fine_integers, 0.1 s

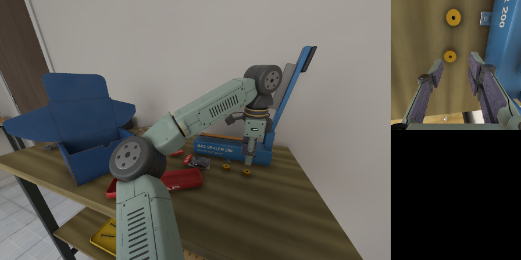R 663 -103 1150, 13 -3 -99, 98 -17 13, 41. Base. Camera 248 15 1386, 93 15 -35, 16 -99 0
66266,-10333,114973,23205,19556,1209,4089,0,0,0

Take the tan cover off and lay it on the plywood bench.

68058,-9022,119086,22258,18745,2611,4090,-11,7,-1
